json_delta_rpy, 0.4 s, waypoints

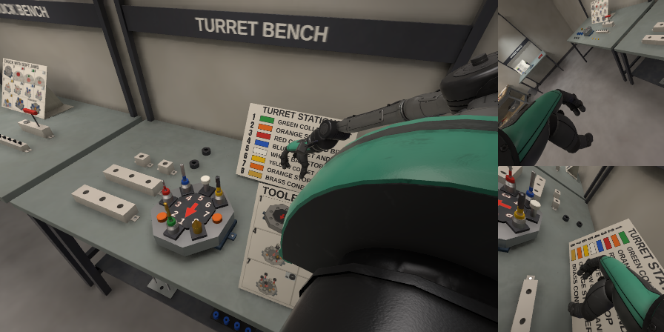R 333 -655 164, 0 -1 -100, 97 -24 0, 55, tips 15 12 124, 24 82 125, 6 82 125, -10 40 66, -21 39 60. L 455 406 448, -1 0 -100, -100 -1 1, 43, tips 15 -17 125, 24 -76 125, 6 -76 125, -10 -41 66, -22 -39 59. Base. Head -51 38. Camera 56 -67 678, 49 -61 -62, -78 -63 0

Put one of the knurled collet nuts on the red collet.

{"right": {"position": {"x": -137.9, "y": -36.9, "z": -76.3}, "rotation": {"roll": -0.1, "pitch": 0.1, "yaw": -15.4}, "thumb": {"thumb_x": -0.7, "thumb_y": -0.2, "thumb_z": 0.0}, "index": {"index_x": 0.1, "index_y": 0.2, "index_z": 0.0}, "middle": {"middle_x": 0.0, "middle_y": 0.1, "middle_z": 0.0}, "ring": {"ring_x": -0.1, "ring_y": -0.1, "ring_z": 0.0}, "little": {"little_x": -0.5, "little_y": -0.1, "little_z": -0.6}}, "left": {"position": {"x": 0.2, "y": 0.0, "z": 0.0}, "thumb": {"thumb_x": 0.1, "thumb_y": -0.1, "thumb_z": 0.0}, "middle": {"middle_x": -0.1, "middle_y": -0.4, "middle_z": -0.2}, "ring": {"ring_x": 0.0, "ring_y": -0.1, "ring_z": -0.2}, "little": {"little_x": 0.5, "little_y": -0.1, "little_z": -0.2}}, "base": {"forward": -0.1, "left": 0.0, "turn_left": 0.0}}
